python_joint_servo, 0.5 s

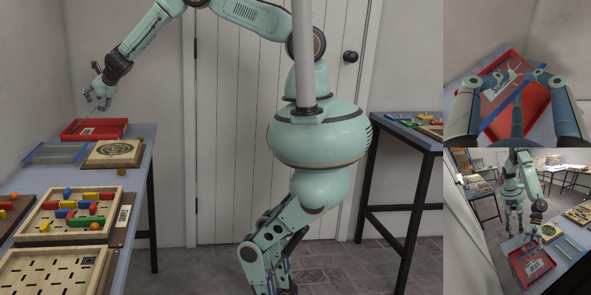R joints -21 52 77 -90 31 -131, 718 158 126, 72 -25 -65, -54 -79 -30, 35, tips 0 -24 145, 20 10 146, -26 15 146. Torso joints 268. Base. Camera -327 1221 457, 41 -85 -34, -90 -44 2
arm.servo_j([-0.369, 0.913, 1.344, -1.576, 0.547, -2.280])
arm.gripper.move(0.035)
arm.move_thumb(0.000, -0.024, 0.145)
arm.move_index(0.020, 0.010, 0.146)
arm.move_middle(-0.026, 0.015, 0.146)
torso.move(0.268)
base.move(0.000, 0.000, 0.000)

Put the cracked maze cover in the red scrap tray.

arm.servo_j([-0.322, 0.877, 1.315, -1.246, 0.431, -2.584])
arm.gripper.move(0.041)
arm.move_thumb(0.000, -0.026, 0.146)
arm.move_index(0.022, 0.013, 0.146)
arm.move_middle(-0.029, 0.014, 0.147)
